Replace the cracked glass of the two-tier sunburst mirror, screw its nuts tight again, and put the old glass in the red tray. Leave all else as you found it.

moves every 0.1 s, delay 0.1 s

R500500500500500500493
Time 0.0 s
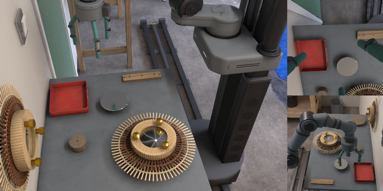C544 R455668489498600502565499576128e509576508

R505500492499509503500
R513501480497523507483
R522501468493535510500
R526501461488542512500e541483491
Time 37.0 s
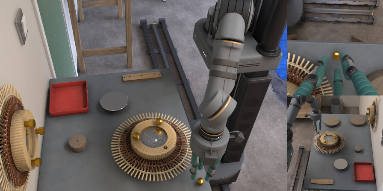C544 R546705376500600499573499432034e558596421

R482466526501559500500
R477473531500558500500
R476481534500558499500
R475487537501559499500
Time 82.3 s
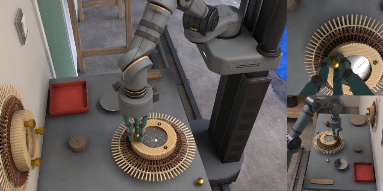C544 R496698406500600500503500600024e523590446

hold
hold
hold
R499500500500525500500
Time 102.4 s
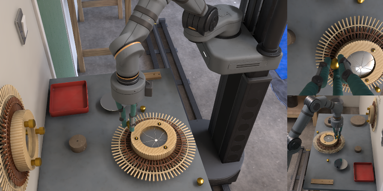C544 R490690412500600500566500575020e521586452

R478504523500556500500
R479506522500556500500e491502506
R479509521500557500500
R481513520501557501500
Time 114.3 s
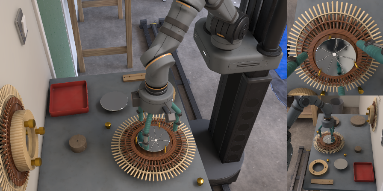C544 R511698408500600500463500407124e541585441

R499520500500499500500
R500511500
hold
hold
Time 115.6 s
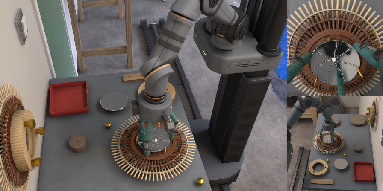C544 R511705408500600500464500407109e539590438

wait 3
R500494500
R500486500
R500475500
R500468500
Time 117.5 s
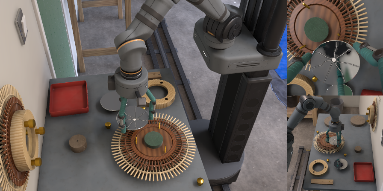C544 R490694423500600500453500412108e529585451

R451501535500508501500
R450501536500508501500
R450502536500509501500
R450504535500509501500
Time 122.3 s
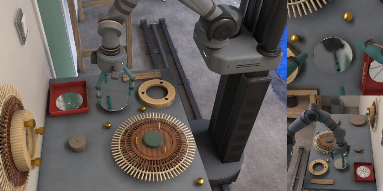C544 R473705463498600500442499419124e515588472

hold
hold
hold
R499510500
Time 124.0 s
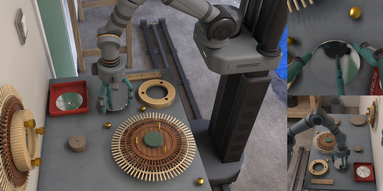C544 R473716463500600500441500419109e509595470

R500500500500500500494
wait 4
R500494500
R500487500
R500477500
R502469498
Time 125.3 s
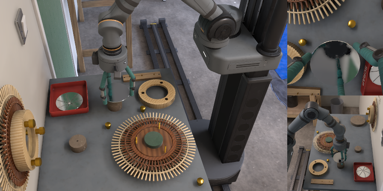C544 R477699457499600500444499417108e519585469

R534491451500493499500
R534494450500494499500e528501473
R535496450500494500500
R536499451500494500500
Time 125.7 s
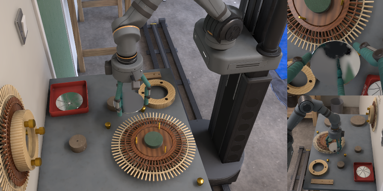C544 R491694436500600500453500412108e531582458

R534500453499493500500
R531501455499494500500
R526502462499496500500
R520504471499497500500
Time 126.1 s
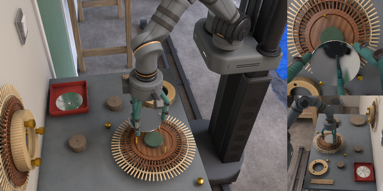C544 R505694416500600500461500408108e541584446

R511505484
R503505495
hold
R500501501
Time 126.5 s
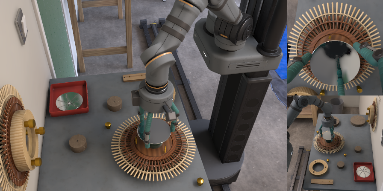C544 R511696407500600500464500407108e544586442

hold
R500500500
R499501500
R500508500
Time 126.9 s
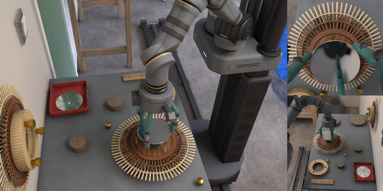C544 R511696408500600499464499407108e543586442

R500513500
R500510500
hold
hold
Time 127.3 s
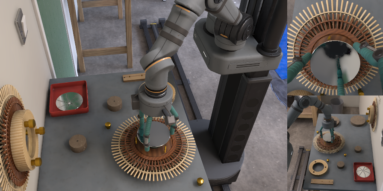C544 R511700408500600500464500407108e542588440

hold
hold
R500500500
R500501500
R500503500
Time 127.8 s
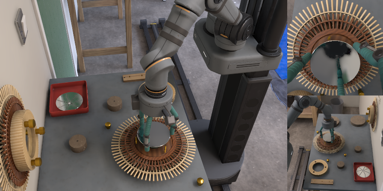C544 R511700408500600500464499407108e542588440

R500505500
R500505500
R501505500
R501506500
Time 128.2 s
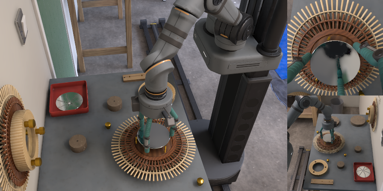C544 R511702408500600500464499407108e542589440

R500506500
R499505500
R500505500
R500505500
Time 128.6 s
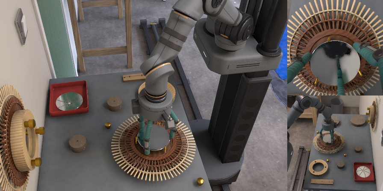C544 R511705407500600500464500407108e541590439

R500505500
hold
R500500500
hold
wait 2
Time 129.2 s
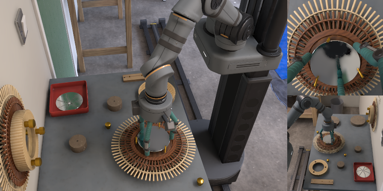C544 R511706407500600500464500407109e540591438

hold
hold
R500500500500500500511
hold
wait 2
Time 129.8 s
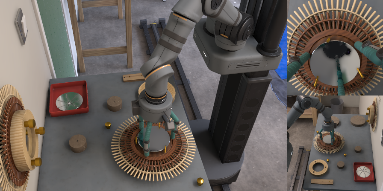C544 R511706407500600500464500407119e540591438

hold
R500495500
R500488500
R500480501
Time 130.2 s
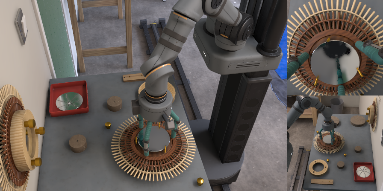C544 R511705407500600500464500407120e541591439

R500475502500500500496
R498477513
R495482529501500499484
R492489544
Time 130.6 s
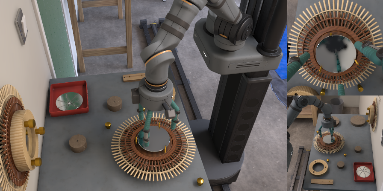C544 R510695411499600499464499407114e543585443

R490494551500500500480
R490498554
R491500554501500500483
R491502554
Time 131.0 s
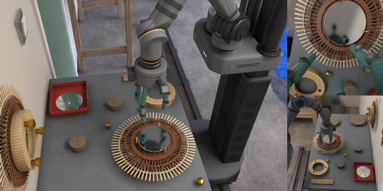C544 R507692433499600499464499407091e543578455

R490504555501501499480
R490506555
R491507553501500500485
R492510549
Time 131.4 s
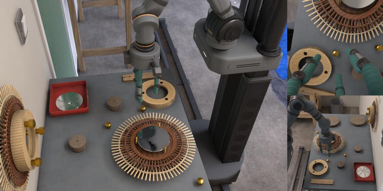C544 R503694457500600499463499407068e539575467

R492514545501500500491
R494519535e480509515
R496522522e483513508
R498518510e487511503
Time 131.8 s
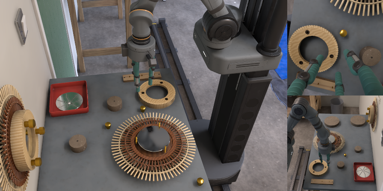C544 R500701474500600499463499407056e531576477

R499510503e492507500
R499504500e496502499
hold
hold
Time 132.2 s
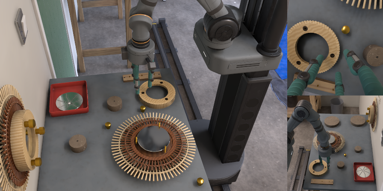C544 R500705476500600500463500407056e527579478

hold
R501510500
R502521500
R501523500
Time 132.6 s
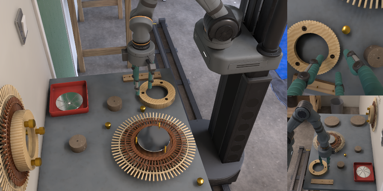C544 R500708476500600500463500407056e526580478

R500519499
R500511499
hold
hold
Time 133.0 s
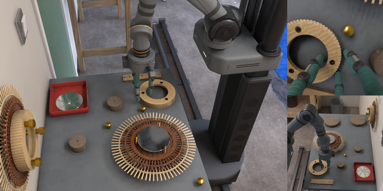C544 R500715476500600500463500407056e520585477

R500500500500500500474
R500500500
hold
hold
hold
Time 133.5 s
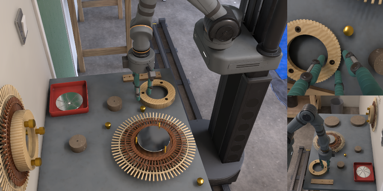C544 R500715476500600500463500407049e520585477

hold
hold
hold
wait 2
R500495500
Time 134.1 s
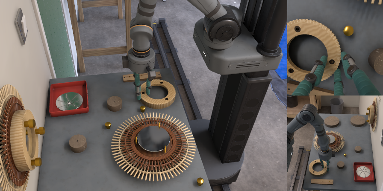C544 R500715476500600500463500407038e520585477

R500489500
R500481500
R501474499
R500467492
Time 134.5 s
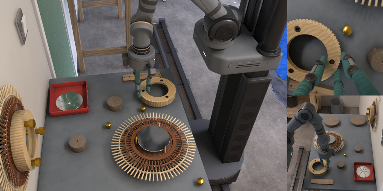C544 R500712476500600500463500407038e523582477

R499463482500500500490
R498466467
R497473454
R496481446
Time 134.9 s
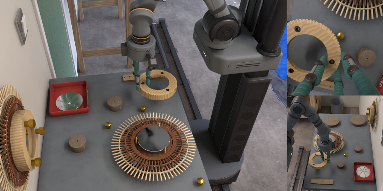C544 R500695468499600500463500407038e535575474

R496487443
R496493443
R496495443
R496497442
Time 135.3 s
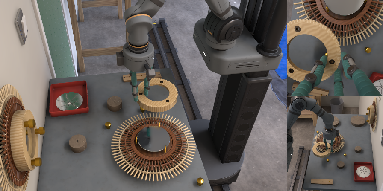C544 R498689444500600501463501407038e538576463

R496499442
R496500445
R496500449
R497501456
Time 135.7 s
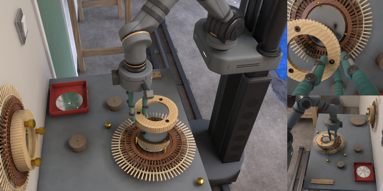C544 R496688420500600501463501407038e535583450

R497502466
R498503482
R499504495
R499503500
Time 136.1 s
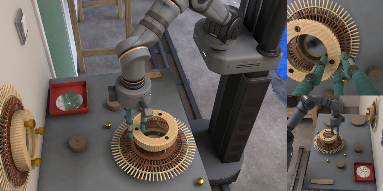C544 R495689405500600501463500407038e533589442

hold
hold
hold
R500506501500500499500
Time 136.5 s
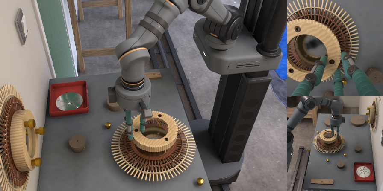C544 R494690405499600500463500407038e532589442

R500512501
R500513501500501500500
R500510500
R501507500
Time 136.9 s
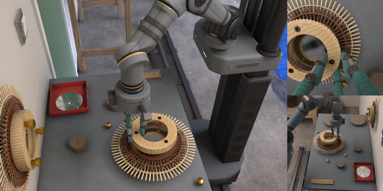C544 R494694405500600500463500407038e531591441

R500506500
R500505500
R500504500
hold
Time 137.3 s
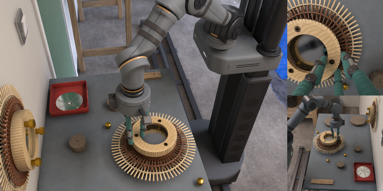C544 R494697405500600500463500407038e531592441

hold
hold
R500501500
R500504500
R500506500
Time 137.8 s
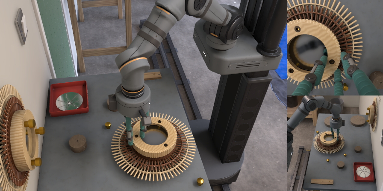C544 R494698405500600500463500407038e530592440

R500506500
R500505500
R500505500
R500504500
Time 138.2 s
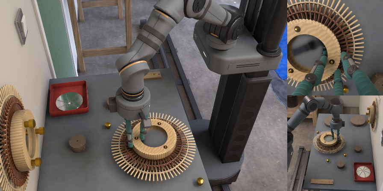C544 R494701405500600500463500407038e530594440

hold
R500500500
hold
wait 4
R500500500500500500512
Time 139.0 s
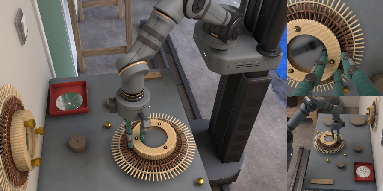C544 R494701405500600500463500407038e530594439

hold
hold
hold
hold
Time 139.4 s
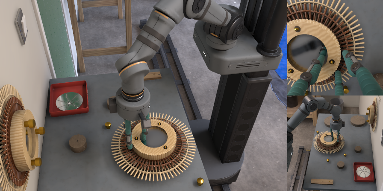C544 R494701405500600500463500407050e530594440

R500493500
R500482500500500500497
R494474507500493500500
R485473517500483500494
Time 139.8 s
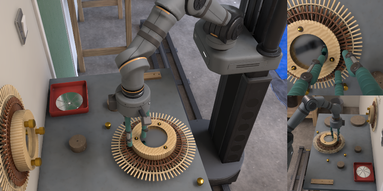C544 R494696405500600500464500407047e530592440

R475481529500475499500
R467493537501470499496
R463504540501469500500
R464513540500468500496
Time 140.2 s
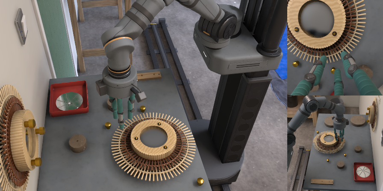C544 R483690419500600500502500400040e525587449

R469522535500472500500
R475531529500477500500
R483534518500485500500
R491533509
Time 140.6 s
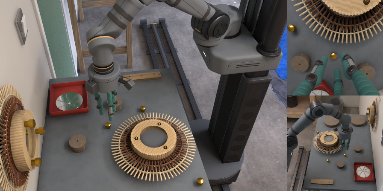C544 R472698432500600500536500407036e513591457

R497524503
R500513501
R500505500
hold
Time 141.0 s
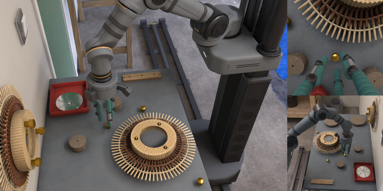C544 R469709434500600500541500409036e508596457

hold
R501501500500500500497
R501509500
R500518500
